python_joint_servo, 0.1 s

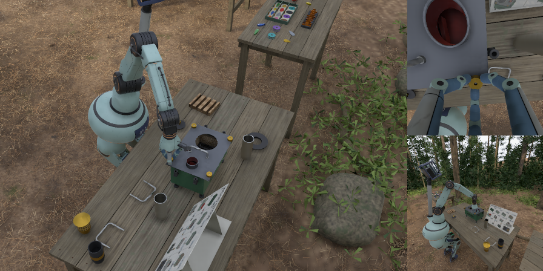R joints 38 15 102 9 53 83, 365 -280 193, 2 0 -100, -58 -81 -1, 21, tips 0 -17 146, 17 10 146, -17 9 146. Torso joints 167. Base. Camera 955 -1329 1575, -27 65 -71, 90 42 5
arm.servo_j([0.658, 0.264, 1.789, 0.161, 0.928, 1.451])
arm.gripper.move(0.021)
arm.move_thumb(0.000, -0.017, 0.146)
arm.move_index(0.017, 0.010, 0.146)
arm.move_middle(-0.017, 0.009, 0.146)
torso.move(0.167)
base.move(0.000, 0.000, 0.000)

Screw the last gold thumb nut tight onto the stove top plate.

arm.servo_j([0.655, 0.261, 1.789, 0.152, 0.925, 1.955])
arm.gripper.move(0.006)
arm.move_thumb(0.000, -0.008, 0.143)
arm.move_index(0.005, 0.005, 0.140)
arm.move_middle(-0.005, 0.001, 0.140)
